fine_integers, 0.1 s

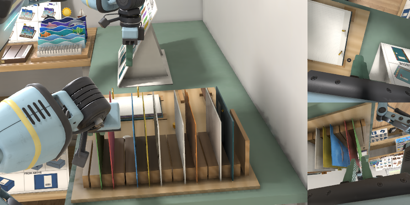R 359 -218 169, 0 79 -62, -100 0 0, 14. L 435 379 119, -9 0 -100, 0 100 0, 0. Base. Camera 446 -1199 628, 4 92 -38, 100 -6 -5
35880,-21829,16854,-16757,16825,8196,1441,43525,37934,11862,-8,-30502,60,0,0,0,0

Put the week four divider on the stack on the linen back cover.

35835,-21577,16609,-16750,16843,8215,1440,43518,37903,11873,-13,-30520,61,28,-1,-8,0
